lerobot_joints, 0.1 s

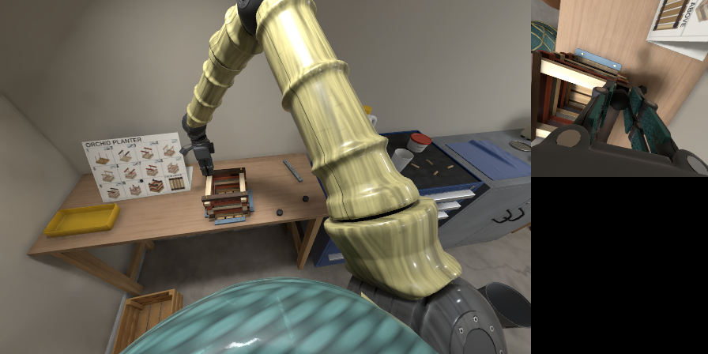R joints 126 4 19 91 152 40 136, 809 -91 178, 0 1 -100, 96 -26 0, 26. Torso joints 793. Base. Head -27 46. Camera 122 -37 783, 62 -32 -72, -45 -89 0
{"j1.pos": 125.8, "j2.pos": 4.0, "j3.pos": 19.0, "j4.pos": 91.1, "j5.pos": 152.2, "j6.pos": 39.7, "j7.pos": 135.6, "grip.pos": 24, "t1.pos": 793.1, "forward.pos": 0.0, "left.pos": 0.0, "turn_left.pos": 0.0, "pan.pos": -27.0, "tilt.pos": 46.0}

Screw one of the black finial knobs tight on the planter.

{"j1.pos": 126.2, "j2.pos": 2.3, "j3.pos": 17.1, "j4.pos": 91.2, "j5.pos": 155.6, "j6.pos": 39.2, "j7.pos": 143.8, "grip.pos": 0, "t1.pos": 793.0, "forward.pos": -0.2, "left.pos": 0.0, "turn_left.pos": 0.0, "pan.pos": -27.0, "tilt.pos": 46.0}
